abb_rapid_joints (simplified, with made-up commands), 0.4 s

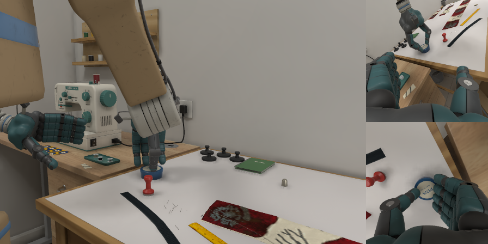R joints 20 21 86 21 -105 -6, 503 -346 814, 0 -1 -100, 98 18 0, 34, tips 0 -32 180, 43 28 183, 14 28 183, -14 28 183, -43 28 183. L joints 28 0 59 71 -86 -25, 514 -68 868, -9 -93 -35, -91 22 -35, 156, tips 0 97 180, 43 -93 183, 14 -93 183, -14 -93 183, -43 -93 183. Torso joints 579. Camera -464 -364 1098, 98 -9 -16, -9 -100 1
T_ROB_R: MoveAbsJ [20.2,21.0,86.1,21.1,-105.2,-5.7], v10, fine, tool0;
T_ROB_R: g_MoveTo 34.1;
T_ROB_R: Set_thumb [0.0,-32.2,180.1];
T_ROB_R: Set_index [42.7,27.6,183.0];
T_ROB_R: Set_middle [14.2,27.6,183.0];
T_ROB_R: Set_ring [-14.2,27.6,183.0];
T_ROB_R: Set_little [-42.7,27.7,183.0];
T_ROB_L: MoveAbsJ [28.0,-0.4,59.2,71.0,-85.8,-25.1], v10, fine, tool0;
T_ROB_L: g_MoveTo 156.4;
T_ROB_L: Set_thumb [0.0,96.6,180.2];
T_ROB_L: Set_index [42.7,-93.3,183.5];
T_ROB_L: Set_middle [14.2,-93.3,183.5];
T_ROB_L: Set_ring [-14.2,-93.3,183.5];
T_ROB_L: Set_little [-42.7,-93.3,183.5];
Set_torso [579.2];

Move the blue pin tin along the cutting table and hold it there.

T_ROB_R: MoveAbsJ [19.7,20.3,84.3,20.4,-102.9,-6.2], v20, fine, tool0;
T_ROB_R: g_MoveTo 19.1;
T_ROB_R: Set_thumb [0.0,-26.8,179.0];
T_ROB_R: Set_index [42.7,26.1,182.8];
T_ROB_R: Set_middle [14.2,26.1,182.8];
T_ROB_R: Set_ring [-14.2,26.1,182.8];
T_ROB_R: Set_little [-42.7,26.2,182.8];
T_ROB_L: MoveAbsJ [28.3,-0.3,58.7,71.1,-85.8,-25.1], v10, fine, tool0;
Set_torso [578.2];
